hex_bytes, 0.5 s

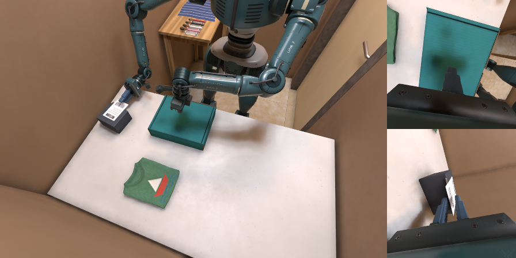R -406 754 601, -48 12 -87, -5 -99 -11, 18. L -90 677 482, -13 99 6, 32 -1 95, 0. Base. Camera 832, -4 87 49, 100 4 0

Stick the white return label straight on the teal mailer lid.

8077FA834800800800D6480F6E47897F67FD81CFFF800800800
